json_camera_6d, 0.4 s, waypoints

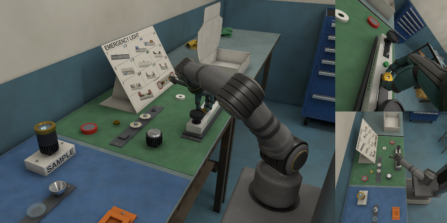R 134 -6 1112, -1 88 47, 78 -29 55, 18, tips 13 24 104, 20 55 105, 5 54 105. Base. Camera 1357, 1 -88 -47
{"arm": {"position": [0.134, -0.006, 1.112], "rotation": [-0.627, -0.371, 0.686, 0.779, -0.292, 0.554], "gripper": 0.018, "thumb": [0.013, 0.024, 0.104], "index": [0.020, 0.055, 0.105], "middle": [0.005, 0.054, 0.105]}, "base": [0.000, 0.000, 0.000]}

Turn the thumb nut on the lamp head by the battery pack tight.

{"arm": {"position": [0.135, -0.006, 1.112], "rotation": [-0.999, 0.017, -0.047, -0.050, -0.466, 0.883], "gripper": 0.025, "thumb": [0.013, 0.020, 0.105], "index": [0.021, 0.060, 0.105], "middle": [0.005, 0.059, 0.105]}, "base": [0.000, 0.000, 0.000]}
